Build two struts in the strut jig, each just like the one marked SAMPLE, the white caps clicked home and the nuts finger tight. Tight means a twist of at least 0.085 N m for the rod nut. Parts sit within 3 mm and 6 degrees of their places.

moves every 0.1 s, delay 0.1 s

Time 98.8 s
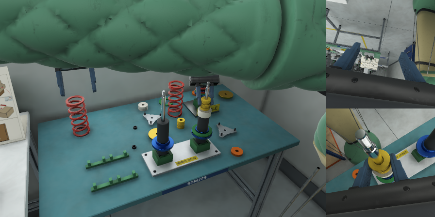C534 R544625445503570429400500496036e669573487 L439590407521571432596500529080e434513322

R501500500
hold
hold
R501499500
hold
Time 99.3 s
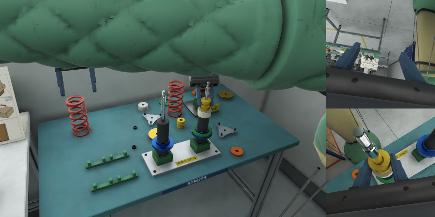C534 R544625445503570429400500496036e669574487 L439590407521571432596500529080e434513322

hold
hold
R501499499500500500526
hold
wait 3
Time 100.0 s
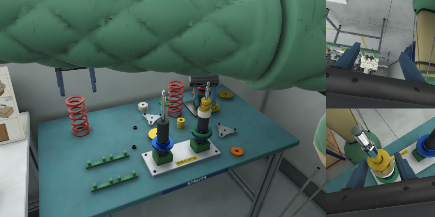C534 R544625445503570429400500496063e669574487 L439590407521571432596500529080e434513322

hold
R502498499
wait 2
R501495510501500500540
R500492523501500500540
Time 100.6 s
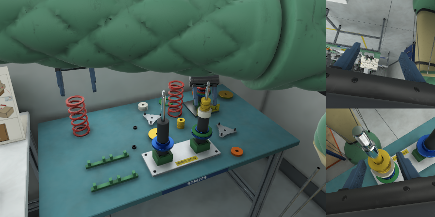C534 R544625445503570429400500496062e669574487 L439590407521571432596500529080e434513322

R499488537501500500540
R497487546502500500540
R492488552508500501523
R487493549513500501500
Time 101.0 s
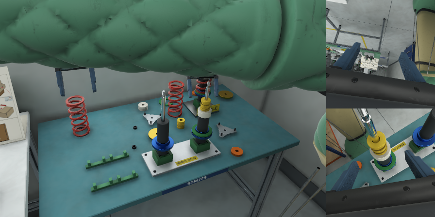C534 R544621460503572430400501496103e668569489 L439590407521571432596500529080e434513322

R483497546517500501500e472472504
R482499543519500501500e471472503
R482500543520500501500e470475501
R482501543520500501500e472481498
